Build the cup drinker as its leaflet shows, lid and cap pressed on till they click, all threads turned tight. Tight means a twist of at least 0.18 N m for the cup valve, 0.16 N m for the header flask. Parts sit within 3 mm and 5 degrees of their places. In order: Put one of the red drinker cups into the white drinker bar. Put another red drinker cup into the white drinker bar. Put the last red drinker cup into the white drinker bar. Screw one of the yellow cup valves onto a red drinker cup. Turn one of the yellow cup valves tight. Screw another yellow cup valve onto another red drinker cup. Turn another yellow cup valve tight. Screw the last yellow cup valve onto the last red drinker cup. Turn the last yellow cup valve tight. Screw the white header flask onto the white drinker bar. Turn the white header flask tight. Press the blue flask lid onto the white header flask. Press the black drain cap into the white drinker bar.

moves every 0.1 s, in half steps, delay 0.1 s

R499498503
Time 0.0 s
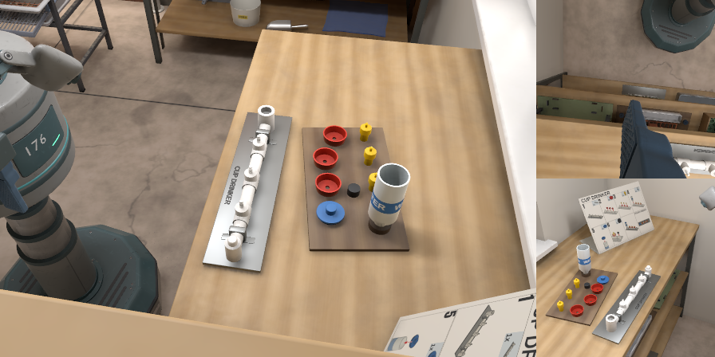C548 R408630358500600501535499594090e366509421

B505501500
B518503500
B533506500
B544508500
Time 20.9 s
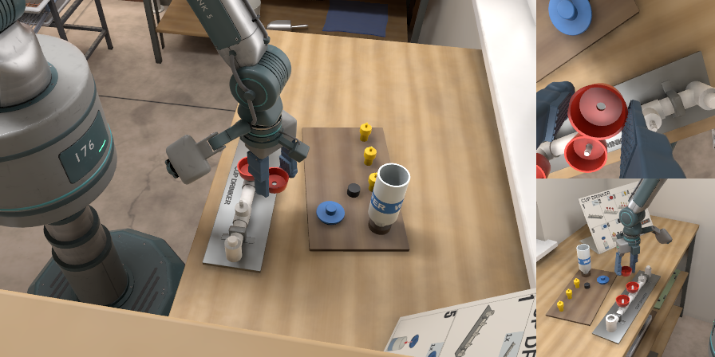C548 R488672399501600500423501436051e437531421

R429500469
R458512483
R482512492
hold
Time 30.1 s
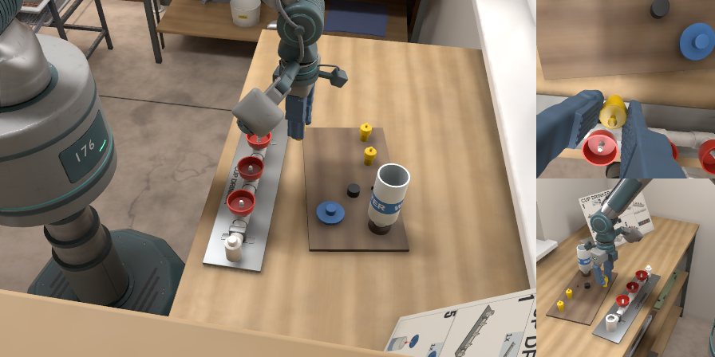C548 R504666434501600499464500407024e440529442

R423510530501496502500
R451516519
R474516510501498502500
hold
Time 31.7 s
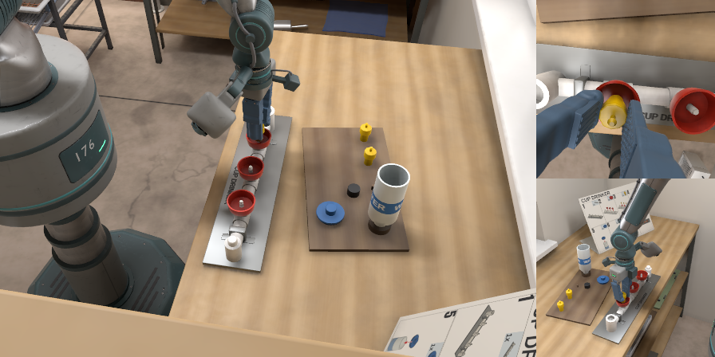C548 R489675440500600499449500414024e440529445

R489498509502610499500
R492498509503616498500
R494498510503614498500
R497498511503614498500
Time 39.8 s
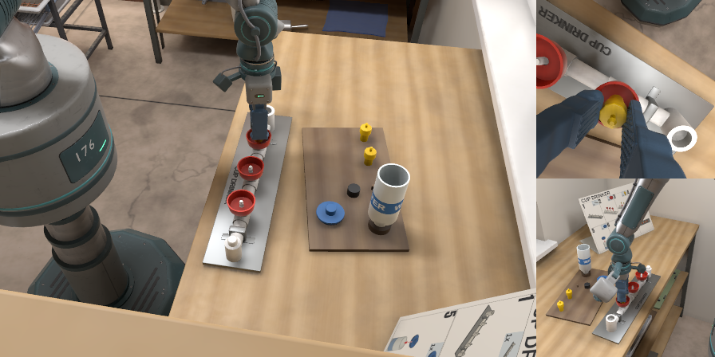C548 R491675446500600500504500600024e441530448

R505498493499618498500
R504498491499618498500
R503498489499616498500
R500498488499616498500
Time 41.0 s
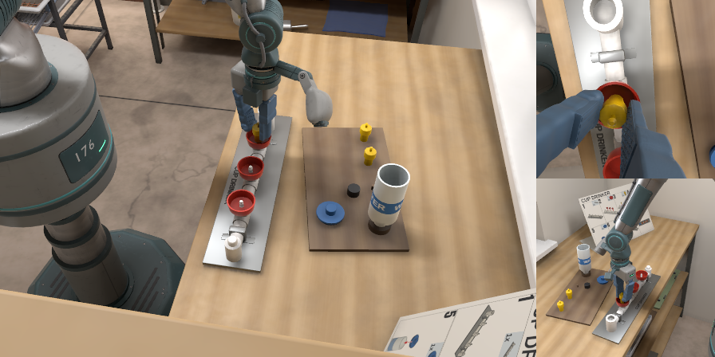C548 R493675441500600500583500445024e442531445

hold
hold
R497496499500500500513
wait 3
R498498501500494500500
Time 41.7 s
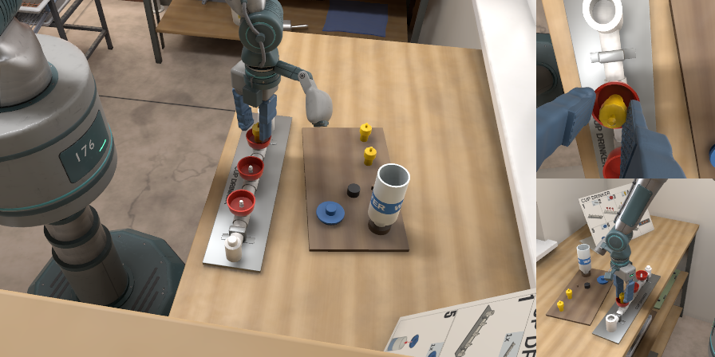C548 R493675441500600500583500444037e442531445

R502498503500464500500
R506498506500430500500
R506498510500404500500
R501498513500390500500
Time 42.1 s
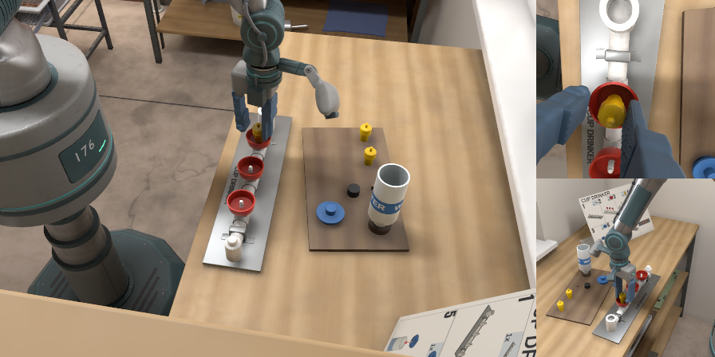C548 R495675442500600499597500477037e443531446

R495496515500386500500
R492496514500386500500
R489498513500386500500
R488498511500384500500
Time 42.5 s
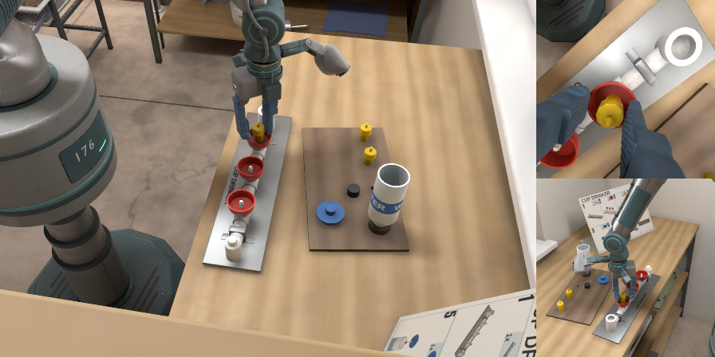C548 R494675445500600499581500558037e442531448

R486498508500384500500
R482498505500384500500
R480498502501386502500
R482496497499386503500
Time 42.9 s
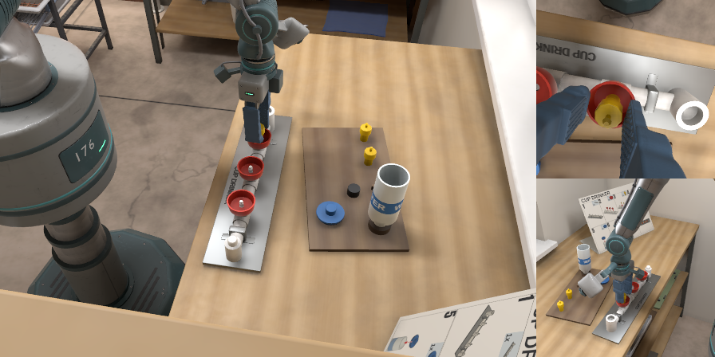C548 R491675447501600499508501600037e441529448

R483496494498386501500
R483498491500384500500
R484498488499384503500
R488498486499386503500
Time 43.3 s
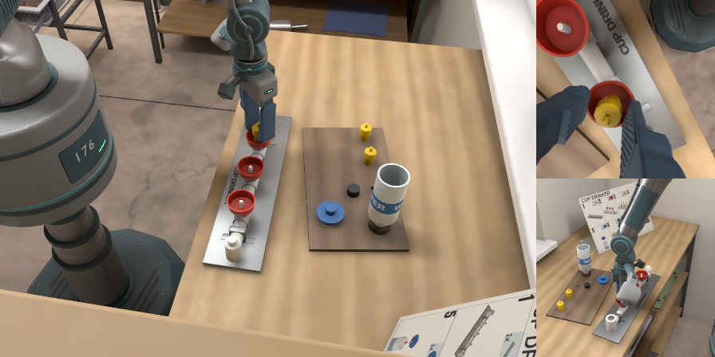C548 R488675446501600500429501570037e440528447

R491498484498386501500
R495498482498384501500
R497496483498384501500
R502496483498384501500
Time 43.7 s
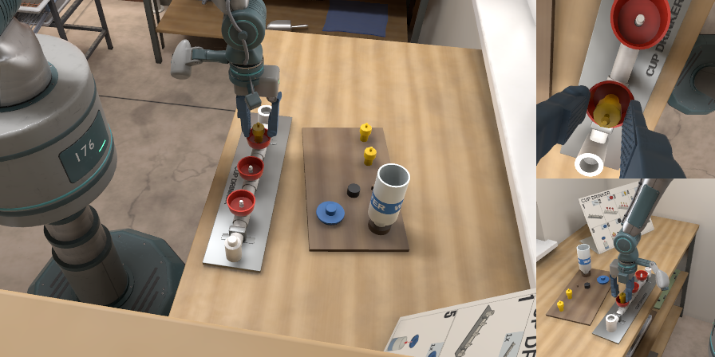C548 R487675442500600500400501492037e439528445

R505498485498386501500
R507498489498388501500
R510498494498400501500
R510498497499420498500
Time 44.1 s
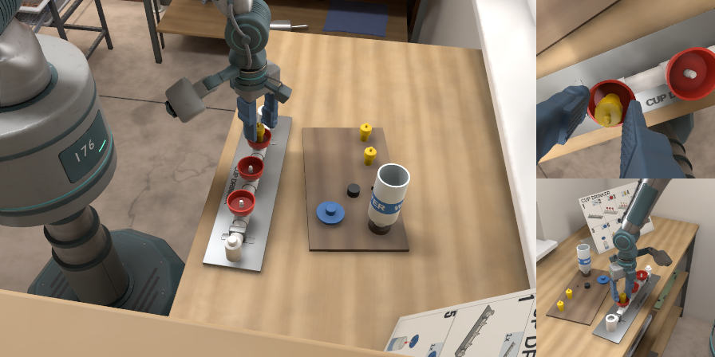C548 R488675440500600500440500420037e440529444

R504498500499454498500
R500496500500484500500
hold
R497498499
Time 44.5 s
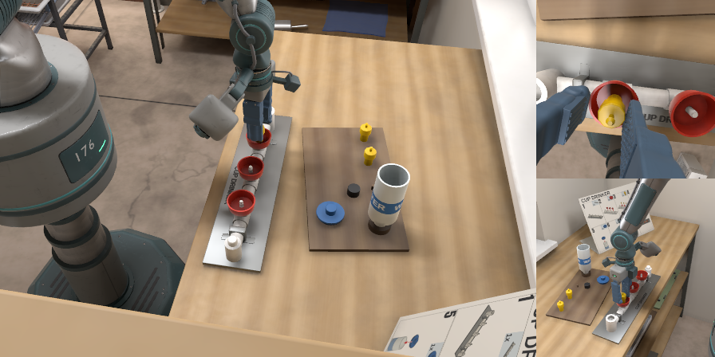C548 R490675440500600500466500406037e441529444

R497498499499502498463
R497498499
R497498499500500500500
R497498499
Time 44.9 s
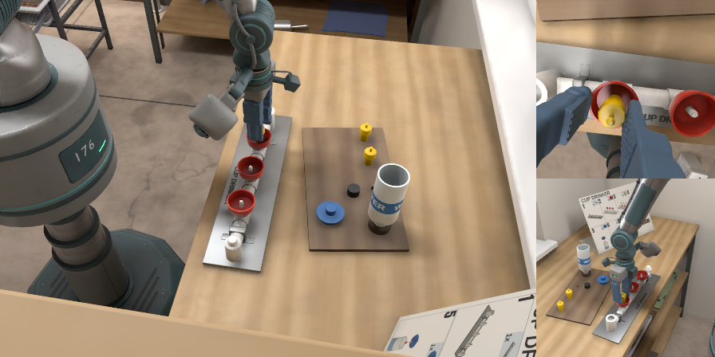C548 R490675440500600500465500406025e441529444

hold
hold
R496498498502506499500
R493498500502536499500
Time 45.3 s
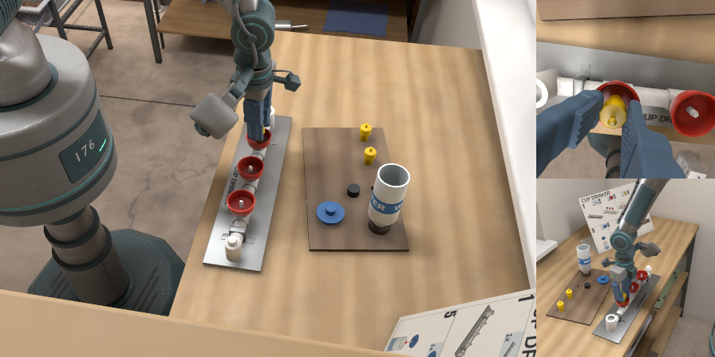C548 R490675440500600499465499406023e441529444

R489498501502570499500
R489498504503596498500
R488498507503610498500
R492498509503616498500
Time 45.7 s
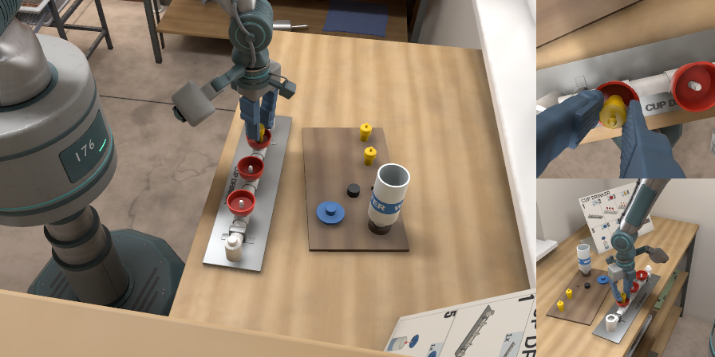C548 R488675441500600499421499439023e440529445

R493498511503616498500
R494498510502616496500
R497498511502616496500
R500498509502618496500
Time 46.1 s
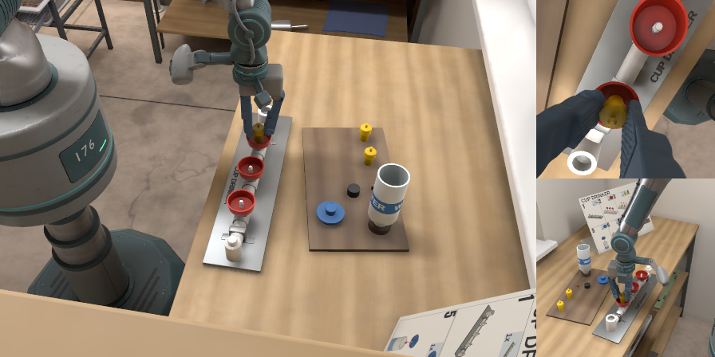C548 R488675443499600499400499509023e440529446

R503498510501618495500
R504498507501616495500
R506498506501616495500
R506498503500618496500
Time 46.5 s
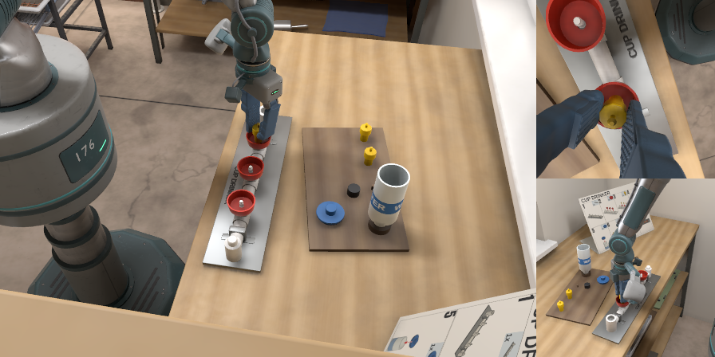C548 R490675446499600500452500588023e441529447

R507498500501618497500
R508498498499616498500
R507498496499616498500
R506498494499616498500
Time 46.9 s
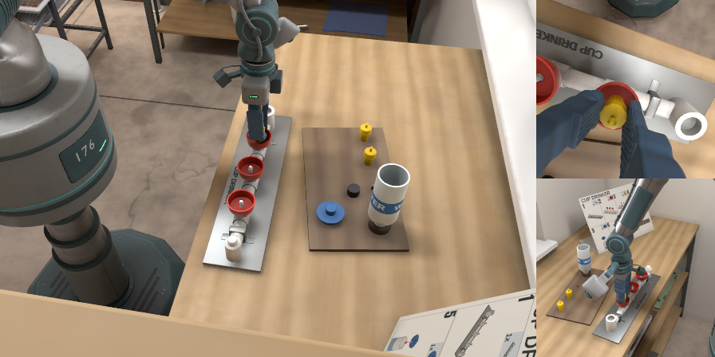C548 R492675446500600500536500593023e442530447

R504498491499618498500
R503498489499618498500
R500498488499616498500
R498498488499616498500
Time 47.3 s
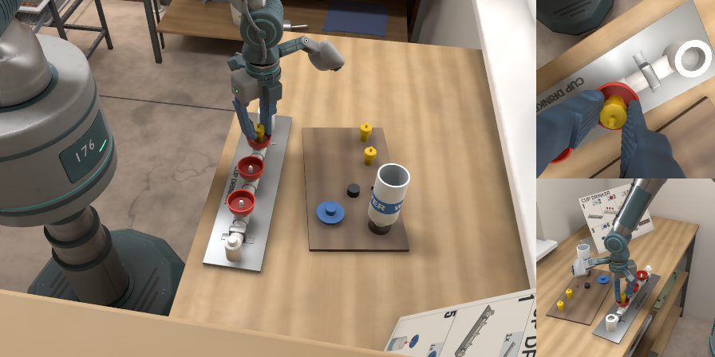C548 R494675444500600500594500533023e443531446

R498498488499616498500
R494498490499602498500
R495498491499582498500
R494498494500548500500
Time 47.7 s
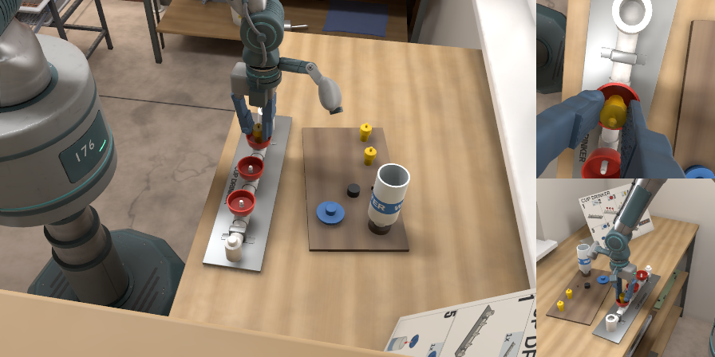C548 R494676441500600500590500457023e442531445

hold
hold
R497496499500500500514
hold
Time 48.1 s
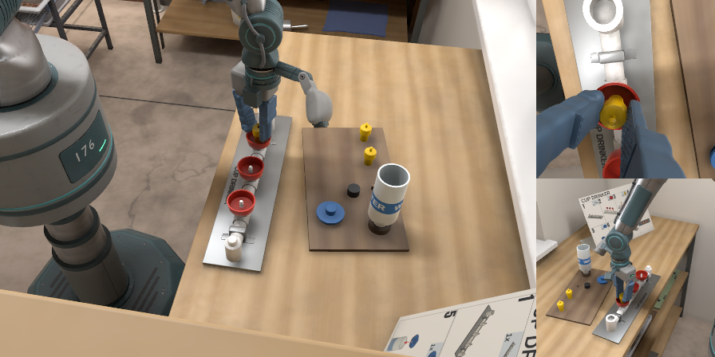C548 R493676441500600500583500445023e442531445

hold
hold
hold
hold
R497498499500494500500
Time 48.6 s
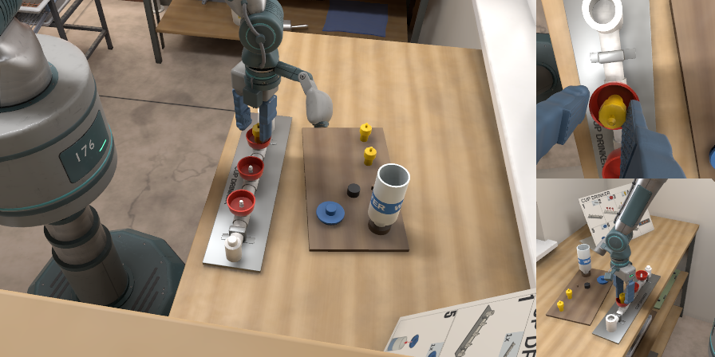C548 R494675441500600500583500445037e442531445

R501498502500464500500
R506498506500430500500
R506498510500406500500
R501498513500392500500
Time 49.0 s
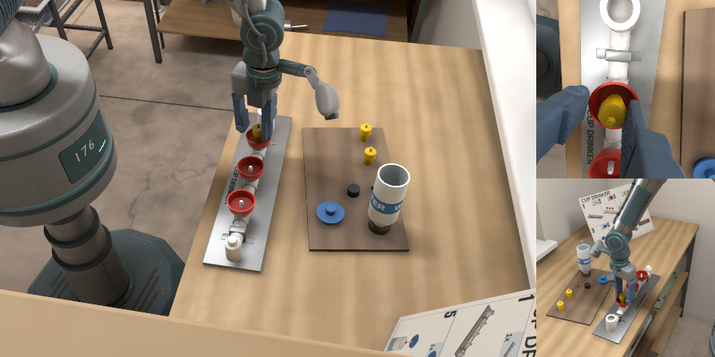C548 R495676442500600500597500477037e443531446

R496496516500386500500
R493496516500384500500
R489496513500384500500
R487498510500384500500
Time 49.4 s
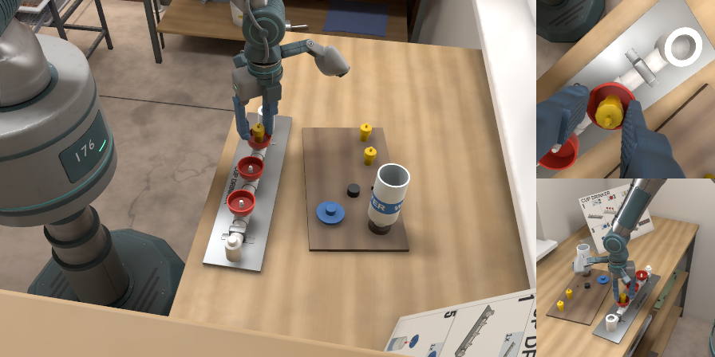C548 R494675445500600499581501558037e442531448

R485498506500386500500
R482498505500386500500
R480498502501384502500
R481498499501384502500
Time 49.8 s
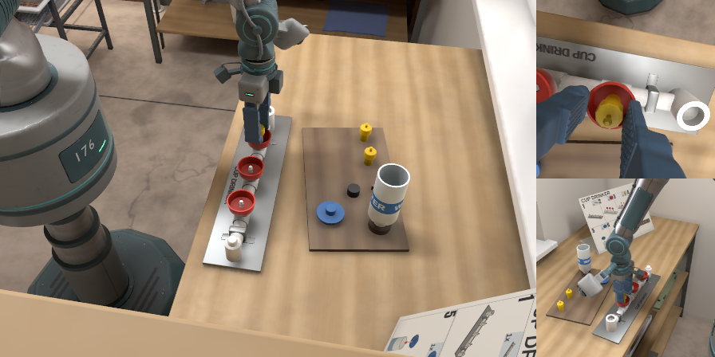C548 R491676447501600499508501600037e441530448

R483498494498386501500
R483496491498386501500
R486496487498384501500
R489498485499384503500
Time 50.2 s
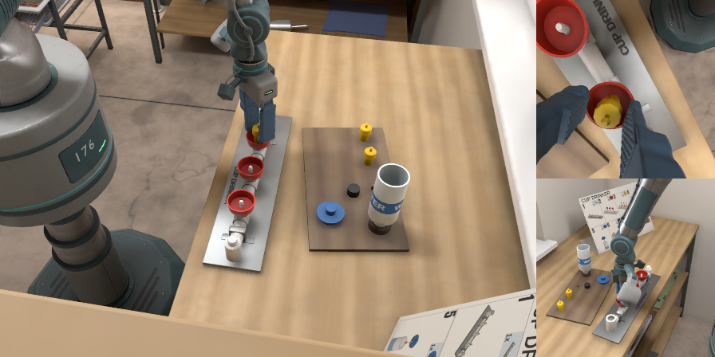C548 R488675446501600500429501571037e440528447

R491498484499386503500
R495498482498386501500
R497498483498384501500
R500498484498384501500
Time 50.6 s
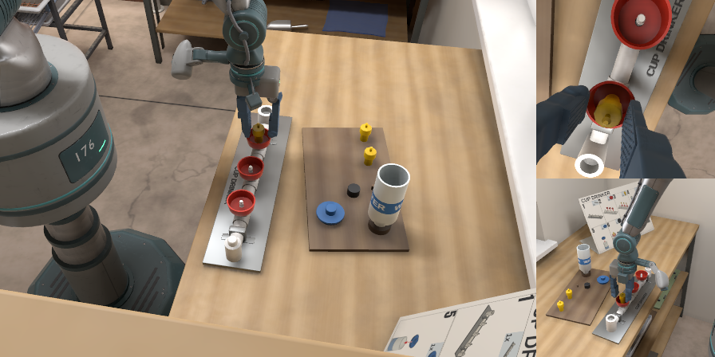C548 R487676443501600500400501503037e440528446

R505498485498386501500
R509496488498388501500
R510496494500400500500
R508498498500420500500
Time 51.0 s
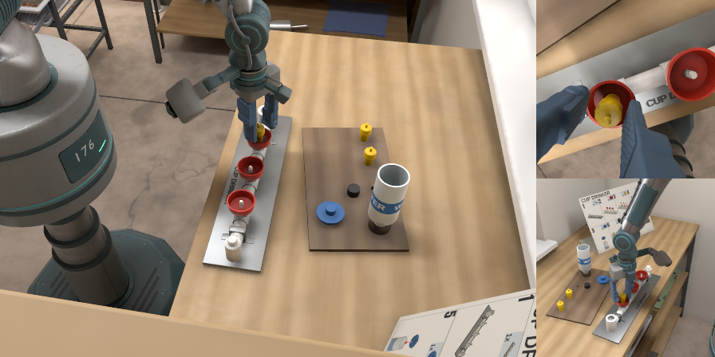C548 R489675440500600500440500420037e441529444

R504498500499454498500
R500498500499484498500
hold
hold
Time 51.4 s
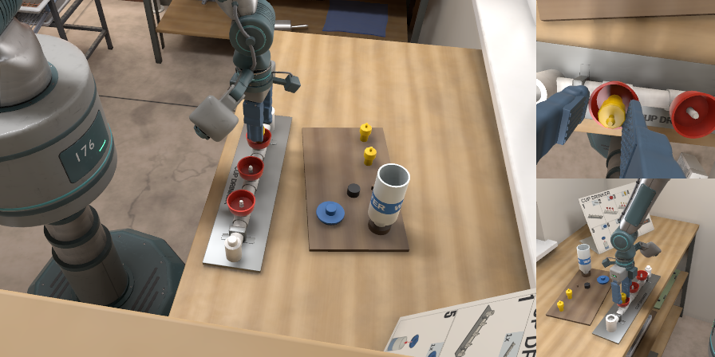C548 R490675440500600500466500406037e441529444

R497498499500500500463
hold
hold
hold
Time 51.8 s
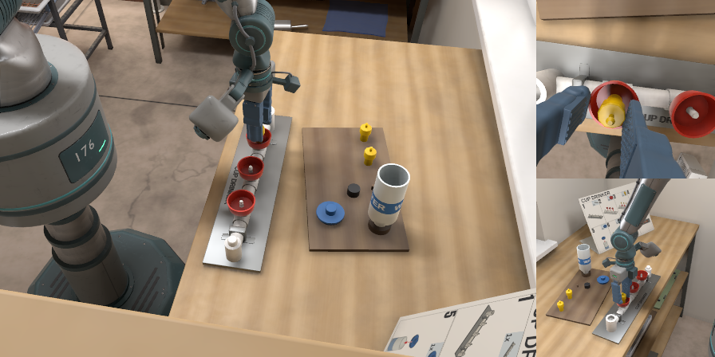C548 R490676440500600500466500406025e441530444

hold
hold
R496496498502506499500
R493496500502536499500
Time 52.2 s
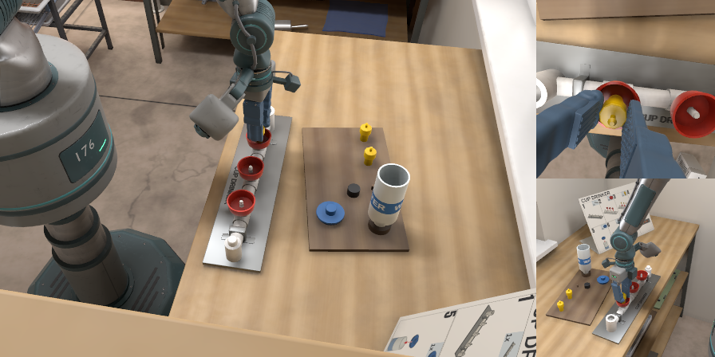C548 R490676440500600499465499406023e441530444

R491496500502570499500
R489496504502596499500
R490496506502610499500
R492496509503616498500
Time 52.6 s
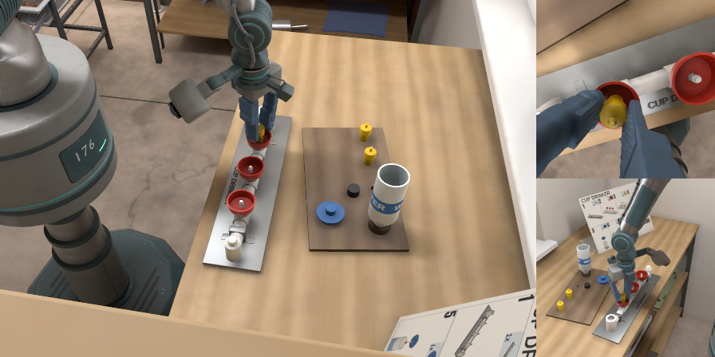C548 R488676441500600499415499447023e441529445

R494496510502618496500
R496496509502618496500
R497496511502618496500
R500496509504616495500
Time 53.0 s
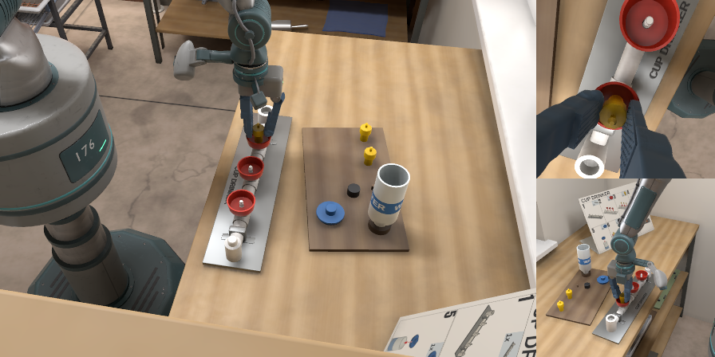C548 R488676444499600499405499531023e441529447

R502496508504616495500
R504496507501618495500
R505496504500618496500
R506496503501618497500
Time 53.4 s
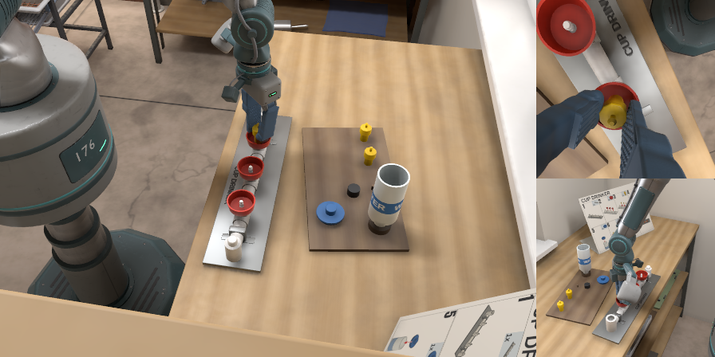C548 R490676446500600500462500593023e441530447

R507496500499618498500
R508496498499618498500
R507496496499618498500
R505496493499616498500
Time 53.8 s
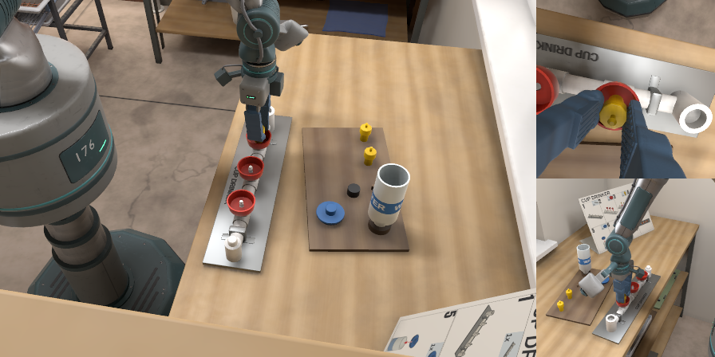C548 R493676445500600500547500588023e442531447

R504496491499616498500
R503496489499618498500
R500496488499616498500
R499496489499602498500
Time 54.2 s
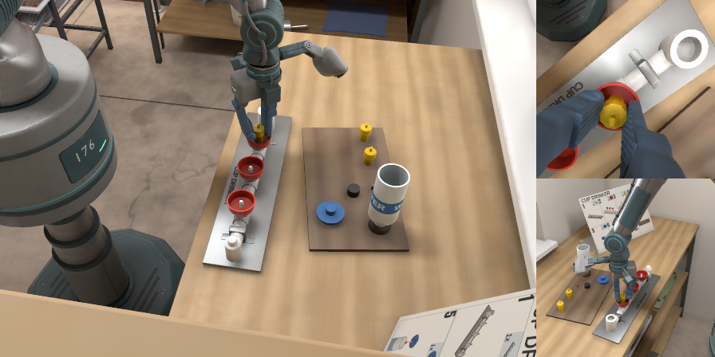C548 R494676444500600500595500532023e443531446

R498496492499584498500
R497496495498550501500
R497496499499520503500
hold
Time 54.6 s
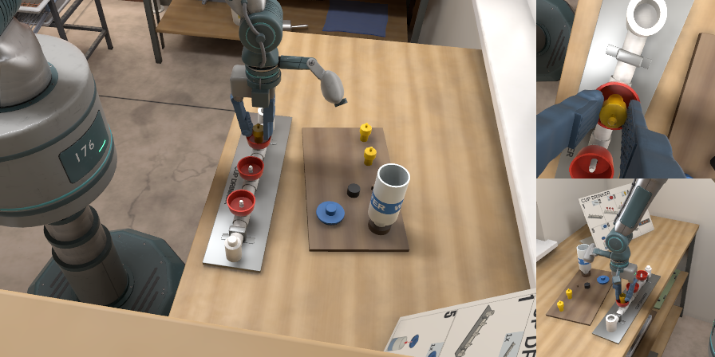C548 R494676442501600499599499485024e443531446

hold
R497496502501504502516
hold
hold
R496498500
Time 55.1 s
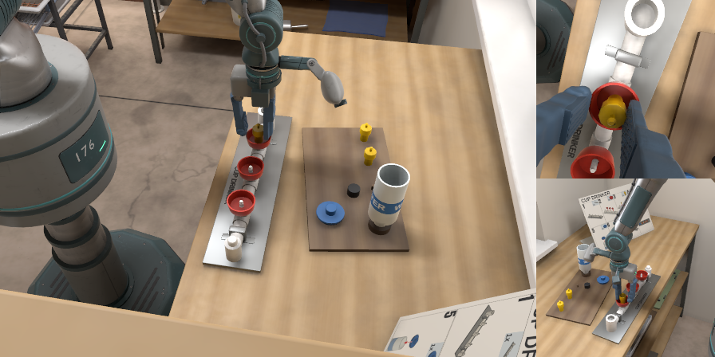C548 R494676442501600500599499484040e443531445

hold
hold
R499480498
R502460499
R503440498500498500500
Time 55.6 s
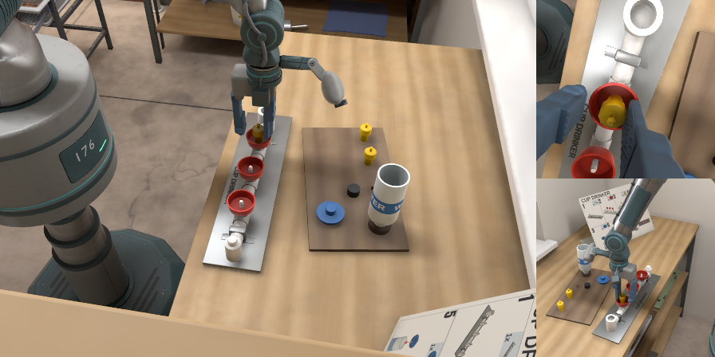C548 R494675442500600500599500483040e442531446

R506438499500494500500
R522456499500474500500
R543480499498448501500
R567498501498422501500
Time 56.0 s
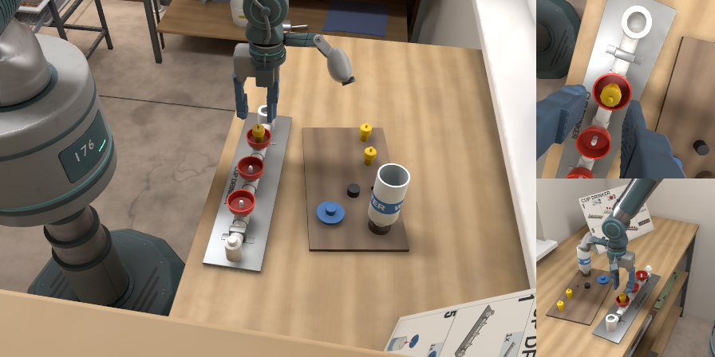C548 R498663442500600500600500497040e438527446

R583504501500404500500
R591508501500394500500
R591510501500390500500
R591512501500390500500
